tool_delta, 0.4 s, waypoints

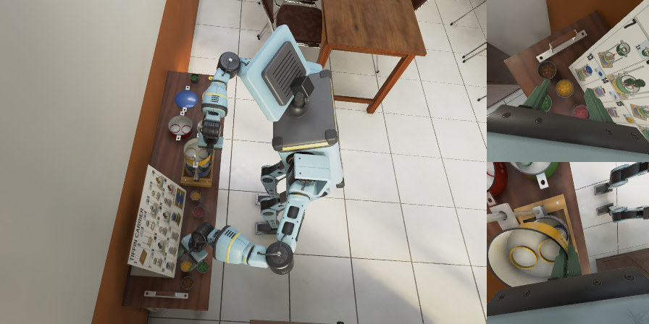R -20 1417 800, 0 100 0, 100 0 -8, 4. L -100 1460 296, -34 88 -32, -68 0 73, 67. Base. Camera 1586, 9 88 47, 100 -10 0

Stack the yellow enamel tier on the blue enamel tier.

R500501558501500500496 L500500500 B500500500
